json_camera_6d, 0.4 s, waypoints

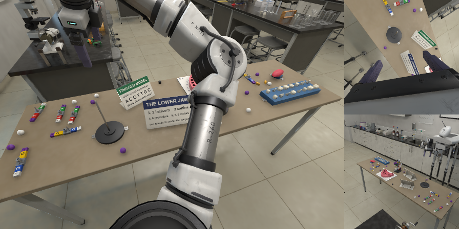R -236 -195 445, -17 49 86, -3 -87 49, 110. Base. Head -13 46. Camera 654, 0 -70 -72
{"arm": {"position": [-0.236, -0.195, 0.445], "rotation": [-0.985, -0.060, -0.159, -0.027, -0.871, 0.491], "gripper": 0.110}, "base": [0.000, 0.000, 0.000], "head": [-0.219, 0.801]}

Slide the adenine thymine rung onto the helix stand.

{"arm": {"position": [-0.308, -0.222, 0.471], "rotation": [-0.832, -0.550, 0.072, 0.523, -0.734, 0.433], "gripper": 0.110}, "base": [0.000, 0.000, 0.000], "head": [-0.218, 0.801]}
